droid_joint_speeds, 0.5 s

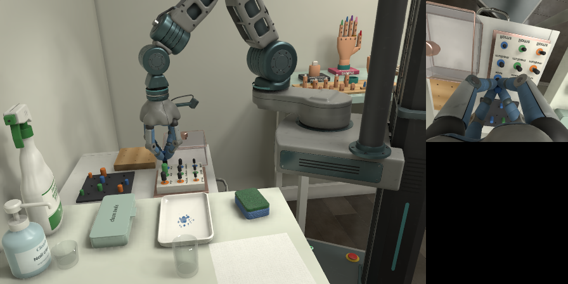R joints 10 -54 22 118 0 40 -39, 468 211 82, 0 0 -100, 11 99 0, 9, tips 0 -13 157, 15 0 157, 0 15 157, -13 0 157. Torso joints 498. Base. Camera -20 951 485, 38 -84 -40, -92 -39 -4

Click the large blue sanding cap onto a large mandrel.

[0.00, 0.00, 0.09, 0.02, 0.00, -0.11, 0.00, 1.00, 0.000, 0.002, -0.003, -0.006, 0.002, -0.005, 0.000, -0.006, -0.008, 0.006, 0.002, -0.008, 0.000, 0.000, 0.000, 0.000]
